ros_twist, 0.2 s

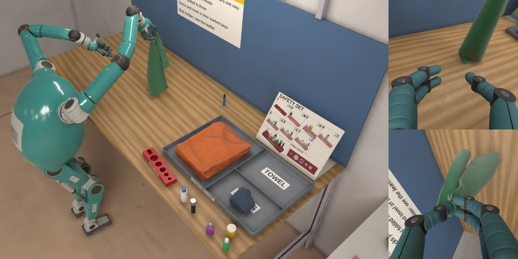R 665 1 441, 54 16 -83, -84 22 -50, 0, tips 0 -7 143, 12 6 144, -12 7 145. L 489 263 266, 72 -34 -61, -41 -91 2, 41, tips 0 30 145, 12 -29 147, -12 -28 147. Base. Camera -298 -1716 1488, 44 59 -68, 80 -60 -1

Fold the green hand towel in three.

right_twist: {linear: {x: -0.002, y: -0.015, z: 0.018}, angular: {x: -0.29, y: -0.12, z: 0.39}}
right_gripper: {position: 0.000}
right_thumb: {thumb_x: 0.000, thumb_y: 0.000, thumb_z: 0.000}
right_index: {index_x: 0.000, index_y: 0.000, index_z: 0.000}
right_middle: {middle_x: 0.000, middle_y: 0.000, middle_z: 0.000}
left_twist: {linear: {x: -0.002, y: 0.006, z: 0.019}, angular: {x: -0.05, y: -0.01, z: -0.03}}
left_gripper: {position: 0.041}
left_thumb: {thumb_x: 0.000, thumb_y: 0.000, thumb_z: 0.000}
left_index: {index_x: 0.000, index_y: 0.000, index_z: 0.000}
left_middle: {middle_x: 0.000, middle_y: 0.000, middle_z: 0.000}
cmd_vel: {linear: {x: 0.000, y: 0.000}, angular: {z: 0.00}}
